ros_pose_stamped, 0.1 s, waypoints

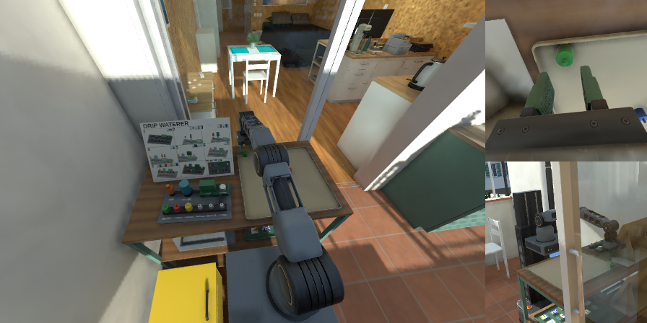R 693 54 78, 0 0 -100, 8 -100 0, 40. Base. Head -7 47. Camera 19 157 693, 68 -8 -73, -12 -99 0
pose: {position: {x: 0.6929, y: 0.0544, z: 0.0777}, orientation: {x: 0.999, y: 0.043, z: -0.002, w: 0.001}}
gripper: {position: 0.0396}
base: {forward: 0.0000, left: 0.0000, turn_left: 0.000}
head: {pan: -0.123, tilt: 0.819}

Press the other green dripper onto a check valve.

pose: {position: {x: 0.6925, y: 0.0545, z: 0.0781}, orientation: {x: 0.999, y: 0.043, z: 0.000, w: 0.001}}
head: {pan: -0.119, tilt: 0.820}
